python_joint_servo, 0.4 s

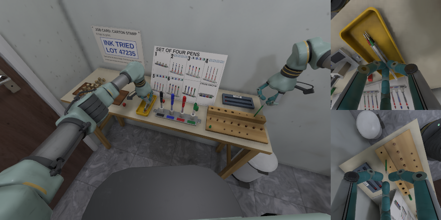R joints 105 60 -114 71 -110 98 57, 525 -510 155, 0 0 -100, -20 98 0, 14, tips 0 -15 133, 13 7 132, -13 8 133. L joints 71 6 -63 41 92 -94 -52, 684 72 33, 14 -17 -98, 35 93 -11, 2, tips 0 12 147, 6 -5 146, -6 -4 146. Torso joints 362. Base. Camera 106 -6 594, 66 -3 -75, -5 -100 0
right.servo_j([1.832, 1.055, -1.985, 1.247, -1.917, 1.715, 0.998])
right.gripper.move(0.014)
right.move_thumb(0.000, -0.015, 0.133)
right.move_index(0.013, 0.007, 0.132)
right.move_middle(-0.013, 0.008, 0.133)
left.servo_j([1.238, 0.107, -1.107, 0.711, 1.598, -1.633, -0.910])
left.gripper.move(0.002)
left.move_thumb(0.000, 0.012, 0.147)
left.move_index(0.006, -0.005, 0.146)
left.move_middle(-0.006, -0.004, 0.146)
torso.move(0.362)
base.move(0.000, 0.000, 0.000)

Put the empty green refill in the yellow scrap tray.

right.servo_j([1.761, 1.059, -1.967, 1.249, -1.905, 1.644, 1.032])
right.move_index(0.012, 0.007, 0.133)
right.move_middle(-0.013, 0.007, 0.133)
left.gripper.move(0.008)
left.move_thumb(0.000, 0.016, 0.147)
left.move_index(0.009, -0.006, 0.146)
left.move_middle(-0.009, -0.006, 0.146)
